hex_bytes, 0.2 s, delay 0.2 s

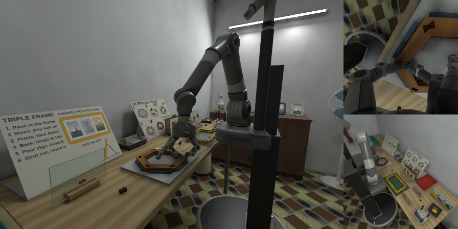R 56 324 739, -1 100 1, -100 -1 1, 14, tips 0 -20 158, 30 119 162, 0 17 160, -30 114 166. Base. Camera 361, 0 16 99, 100 0 0

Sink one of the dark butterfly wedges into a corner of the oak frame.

7FB7F57C0800800800E568008008008008008008008008008007FA80D800800800
